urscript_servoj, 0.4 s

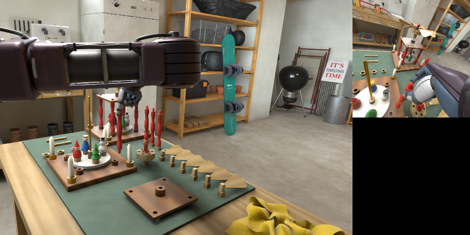R joints 99 60 -101 111 84 -45 45, 508 -139 207, -10 33 -94, 96 28 -1, 6, tips 13 25 104, 13 51 105, 5 37 55, -9 35 48, -18 35 44. Torso joints 621. Base. Camera -209 -584 422, 91 32 -26, 34 -94 6
servoj([1.7230, 1.0451, -1.7711, 1.9330, 1.4632, -0.7777, 0.7805])
rq_move(235)
set_thumb([0.013, 0.025, 0.104])
set_index([0.013, 0.051, 0.105])
set_middle([0.005, 0.037, 0.055])
set_ring([-0.009, 0.035, 0.048])
set_little([-0.018, 0.035, 0.044])
set_torso([0.621])
set_base([0.000, 0.000, 0.0000])

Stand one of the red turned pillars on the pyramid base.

servoj([1.7305, 1.0997, -1.8139, 2.0242, 1.4563, -0.7426, 0.7632])
rq_move(255)
set_thumb([0.013, 0.033, 0.102])
set_index([0.014, 0.043, 0.103])
set_middle([0.005, 0.037, 0.054])
set_ring([-0.009, 0.036, 0.048])
set_little([-0.018, 0.034, 0.044])
